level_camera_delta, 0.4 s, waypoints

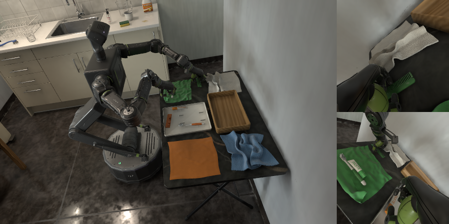R -133 931 1200, 0 100 0, 94 0 33, 15, tips 17 26 107, 17 68 108, 7 43 74, -10 40 66, -21 39 60. L 77 1032 1445, 0 100 1, -100 0 -6, 13, tips 17 -27 107, 18 -65 108, 6 -43 66, -10 -40 59, -21 -40 53. Base. Camera 1029, -10 66 74, 99 15 0

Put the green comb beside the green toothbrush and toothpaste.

R500500500500500500501t500500500i500500500m500500500r500500500l500500500 L500486501500500500487t500498499i500505498m500499499r500498498l500499498 B500500500
